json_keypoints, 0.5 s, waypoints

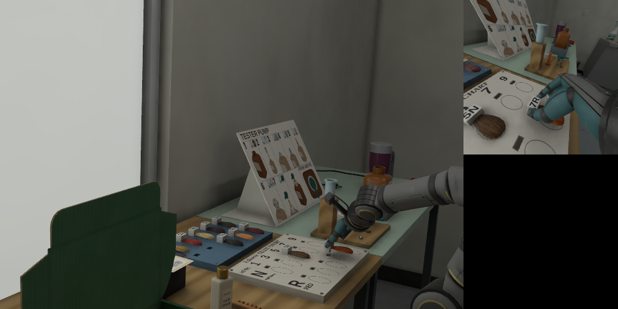R 365 -209 34, 56 -1 -83, 0 -100 1, 13, tips 14 20 104, 13 54 106, 6 38 52. Base. Camera -80 1161 521, 47 -86 -19, -87 -48 5
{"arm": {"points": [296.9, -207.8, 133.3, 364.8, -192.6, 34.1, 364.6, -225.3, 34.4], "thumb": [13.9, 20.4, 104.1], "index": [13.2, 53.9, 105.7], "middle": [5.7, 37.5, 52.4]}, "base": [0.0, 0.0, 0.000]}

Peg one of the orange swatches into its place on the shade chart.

{"arm": {"points": [296.7, -207.5, 126.0, 364.5, -198.6, 26.8, 364.4, -218.6, 27.0], "thumb": [15.0, 31.4, 101.3], "index": [14.1, 43.2, 102.5], "middle": [5.7, 37.5, 52.2]}, "base": [-0.2, 0.0, 0.000]}
